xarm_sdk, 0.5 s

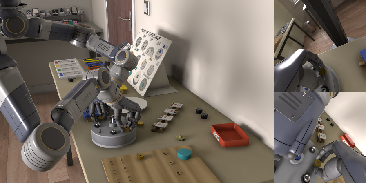R 466 -46 65, 0 0 -100, 89 45 0, 17, tips 15 30 124, 24 63 125, 6 61 125, -10 43 55, -22 42 51. L 383 55 64, 0 0 -100, 89 45 0, 16, tips 16 -31 124, 23 -64 125, 7 -61 125, -10 -43 56, -22 -41 51. Base. Camera 344 -1062 596, 15 92 -36, 99 -17 -2
right.set_servo_cartesian([466.0, -46.3, 65.4, 179.9, -0.2, 116.9])
right.set_gripper_position(148)
right.move_thumb(15.2, 30.5, 124.0)
right.move_index(23.7, 62.9, 125.4)
right.move_middle(5.9, 61.5, 125.5)
right.move_ring(-9.7, 43.3, 55.5)
right.move_little(-22.0, 41.8, 51.0)
left.set_servo_cartesian([383.3, 54.9, 64.0, -179.7, -0.1, 117.0])
left.set_gripper_position(142)
left.move_thumb(15.6, -31.3, 123.9)
left.move_index(23.3, -63.7, 125.0)
left.move_middle(6.6, -61.0, 124.8)
left.move_ring(-9.7, -43.4, 55.7)
left.move_little(-21.9, -41.4, 51.0)
base.move(0.0, 0.0, 0.0)

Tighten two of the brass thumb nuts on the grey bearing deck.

right.set_servo_cartesian([466.6, -46.6, 65.0, 180.2, 0.0, 143.2])
right.set_gripper_position(223)
right.move_thumb(15.3, 27.1, 124.3)
right.move_index(23.2, 67.0, 125.5)
right.move_middle(5.9, 66.5, 125.6)
right.move_ring(-9.8, 42.9, 55.6)
right.move_little(-21.6, 41.5, 51.3)
left.set_servo_cartesian([383.1, 55.3, 63.9, -179.9, 0.0, 142.8])
left.set_gripper_position(218)
left.move_thumb(15.4, -27.8, 124.2)
left.move_index(23.6, -67.5, 125.1)
left.move_middle(6.7, -65.2, 125.1)
left.move_ring(-9.8, -43.0, 55.6)
left.move_little(-21.3, -40.8, 51.7)
base.move(0.0, -0.1, 0.0)
